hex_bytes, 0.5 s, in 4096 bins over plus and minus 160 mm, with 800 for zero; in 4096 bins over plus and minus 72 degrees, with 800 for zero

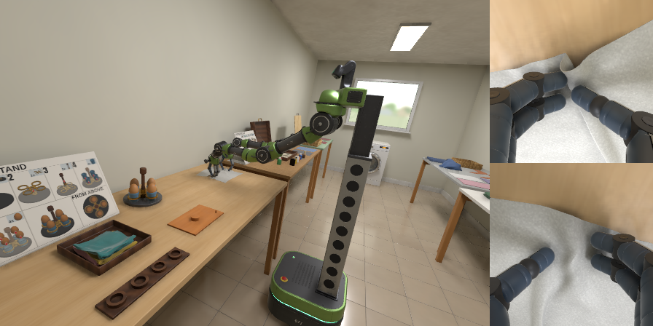R -91 544 1784, -2 100 0, 100 2 -6, 34, tips 0 -25 144, 12 26 146, -12 26 146. L -174 546 1594, 0 100 0, -69 0 72, 4, tips 0 9 139, 12 -12 143, -12 -12 142. Base. Camera 1381, 3 26 97, 99 -11 0

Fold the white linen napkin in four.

800800800800800800BB980080C7FF8007EB8008007E47FC7FC802806800800800DFF80085882B8007C781F8007BD81F800800800
